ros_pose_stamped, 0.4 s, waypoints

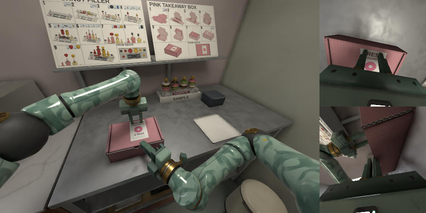R 455 -46 82, 90 44 -5, -7 4 -100, 5. L 596 -39 88, 9 -1 -100, -6 -100 0, 32. Base. Head -18 35. Camera 192 -26 445, 78 -25 -57, -31 -95 0
right_pose: {position: {x: 0.4552, y: -0.0459, z: 0.0820}, orientation: {x: -0.601, y: 0.402, z: -0.348, w: 0.597}}
right_gripper: {position: 0.0050}
left_pose: {position: {x: 0.5965, y: -0.0386, z: 0.0884}, orientation: {x: 0.999, y: -0.029, z: 0.044, w: 0.004}}
left_gripper: {position: 0.0318}
base: {forward: 0.0000, left: 0.0000, turn_left: 0.000}
head: {pan: -0.315, tilt: 0.612}

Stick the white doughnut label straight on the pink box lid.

right_pose: {position: {x: 0.4585, y: -0.0493, z: 0.0623}, orientation: {x: -0.615, y: 0.419, z: -0.336, w: 0.577}}
right_gripper: {position: 0.0100}
left_pose: {position: {x: 0.5876, y: -0.0378, z: 0.0850}, orientation: {x: 0.999, y: -0.026, z: 0.043, w: 0.003}}
left_gripper: {position: 0.0320}
base: {forward: 0.0001, left: 0.0000, turn_left: 0.001}
